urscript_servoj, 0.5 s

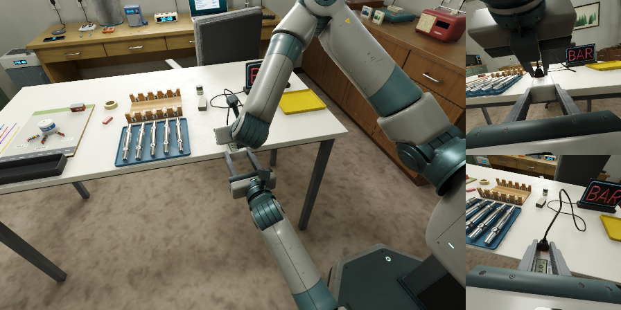R joints -27 134 10 123 78 -92 144, 464 -603 58, -3 -80 -60, -100 3 0, 31. L joints 62 -22 -78 71 82 -14 156, 458 -538 19, -3 -100 -4, -100 3 0, 59. Torso joints 387. Camera 646 20 558, -22 -70 -68, -94 33 -4
servoj([-0.4749, 2.3450, 0.1695, 2.1463, 1.3614, -1.5972, 2.5127]) # right
rq_move(193) # right
servoj([1.0775, -0.3761, -1.3597, 1.2343, 1.4230, -0.2454, 2.7220]) # left
rq_move(137) # left
set_torso([0.387])

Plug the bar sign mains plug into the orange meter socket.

servoj([-0.4685, 2.3456, 0.1705, 2.1442, 1.3687, -1.5999, 2.5024]) # right
rq_move(255) # right
servoj([1.0768, -0.3766, -1.3599, 1.2334, 1.4175, -0.2458, 2.7275]) # left
rq_move(157) # left
